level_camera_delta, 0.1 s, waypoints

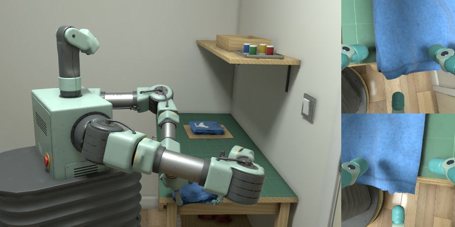R 178 625 1152, -26 77 58, 86 46 -23, 81, tips 0 -49 146, 42 24 147, -42 25 147. L 52 624 1143, 19 77 61, 82 -46 33, 81, tips 0 49 146, 42 -24 147, -42 -24 147. Base. Camera 672, 1 28 96, 100 -3 0

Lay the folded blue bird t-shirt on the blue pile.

R500510501498500500501t500500500i500500500m499500500 L500510501499500500501t500500500i500499500m500500500 B500500500
